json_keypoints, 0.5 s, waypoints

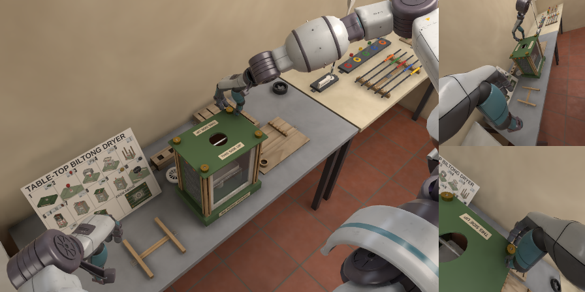R 752 -116 299, -1 0 -100, 99 16 0, 37, tips 21 29 153, 34 87 154, 9 86 154. L 458 520 439, 0 0 -100, -70 71 0, 77, tips 21 -9 154, 30 -106 155, 6 -107 154. Base. Camera 11 572 1241, 50 -43 -75, -65 -76 0
{"right": {"points": [752.3, -116.4, 419.2, 723.6, -120.7, 299.3, 779.8, -111.6, 299.1], "thumb": [20.6, 29.1, 152.7], "index": [33.7, 86.8, 154.1], "middle": [8.5, 86.2, 154.2]}, "left": {"points": [457.5, 520.1, 559.0, 423.6, 554.6, 439.0, 491.5, 485.9, 439.0], "thumb": [21.2, -9.4, 153.5], "index": [29.8, -106.1, 154.6], "middle": [6.2, -106.7, 154.4]}, "base": [0.0, 0.0, 0.000]}

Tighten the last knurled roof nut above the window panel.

{"right": {"points": [752.6, -116.4, 425.6, 723.8, -120.8, 305.7, 780.2, -111.6, 305.5], "thumb": [20.8, 29.2, 152.7], "index": [33.5, 87.0, 154.3], "middle": [8.5, 86.3, 154.2]}, "left": {"points": [457.3, 520.0, 559.0, 423.4, 554.5, 439.0, 491.3, 485.7, 439.0], "thumb": [21.2, -8.9, 153.5], "index": [29.8, -106.0, 154.6], "middle": [6.2, -107.1, 154.5]}}
